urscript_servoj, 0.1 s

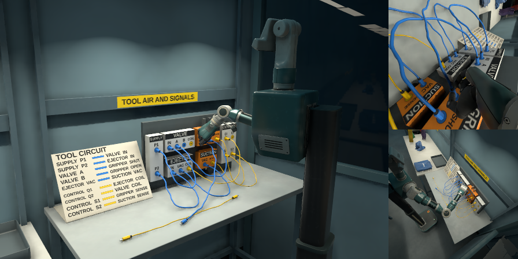R joints 33 52 -21 91 63 -69 -83, 621 -355 225, 56 -39 -73, 21 92 -33, 3, tips 18 34 106, 19 58 108, 6 45 63, -10 43 55, -22 42 51. Torso joints 853. Base. Camera -340 1050 661, 58 -79 -21, -81 -59 1
servoj([0.5825, 0.9018, -0.3651, 1.5804, 1.1024, -1.1981, -1.4470])
rq_move(247)
set_thumb([0.018, 0.034, 0.106])
set_index([0.019, 0.058, 0.108])
set_middle([0.006, 0.045, 0.063])
set_ring([-0.010, 0.043, 0.055])
set_little([-0.022, 0.042, 0.051])
set_torso([0.853])
set_base([0.000, 0.000, 0.0000])

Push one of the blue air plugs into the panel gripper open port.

servoj([0.5283, 0.9147, -0.3395, 1.6080, 1.0896, -1.0934, -1.5072])
rq_move(254)
set_thumb([0.019, 0.054, 0.094])
set_index([0.023, 0.037, 0.094])
set_ring([-0.010, 0.043, 0.056])
set_base([0.000, 0.000, 0.0002])
